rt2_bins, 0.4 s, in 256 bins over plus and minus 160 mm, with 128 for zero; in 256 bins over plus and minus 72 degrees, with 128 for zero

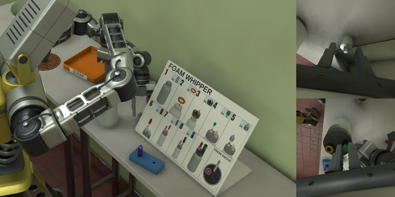R 364 113 220, -1 0 -100, 65 76 0, 12. L 478 70 38, -9 -40 -91, 98 -22 0, 43. Base. Camera -15 -1306 1262, 28 74 -62, 95 -31 5

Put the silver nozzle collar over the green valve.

0 128 128 114 128 128 128 239 128 128 124 128 128 128 214 128 128 128
